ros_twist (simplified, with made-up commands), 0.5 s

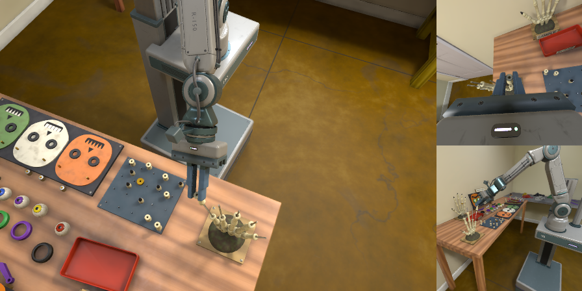R 343 -545 237, 32 -67 -67, -94 -13 -32, 15. Base. Camera 474 -728 871, -20 43 -88, 88 48 3

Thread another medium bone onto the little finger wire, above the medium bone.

twist: {linear: {x: 0.026, y: 0.003, z: -0.081}, angular: {x: 0.00, y: 0.00, z: 0.00}}
gripper: {position: 0.000}
cmd_vel: {linear: {x: 0.000, y: 0.000}, angular: {z: 0.000}}
